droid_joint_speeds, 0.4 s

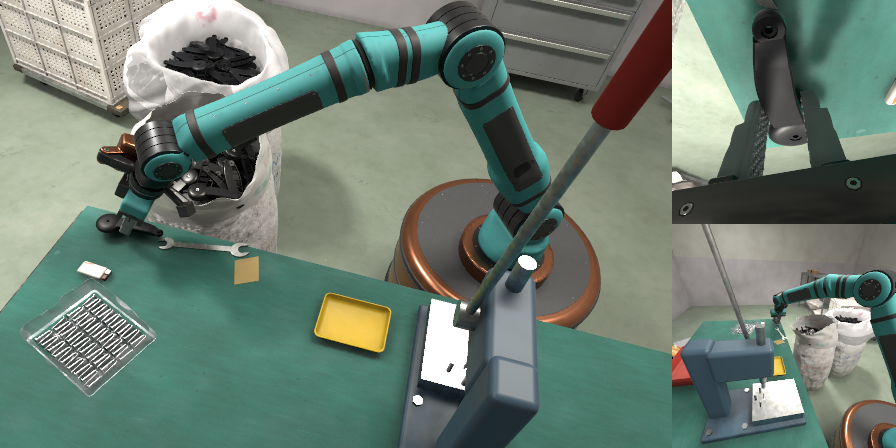R joints 60 31 81 -14 45 32, 511 -849 36, 5 -42 -91, 99 11 0, 27. Camera 1132 -366 846, -68 -8 -73, -23 97 11

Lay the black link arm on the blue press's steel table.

[-0.11, -0.36, 0.38, 0.01, -0.04, -0.05, 1.00]
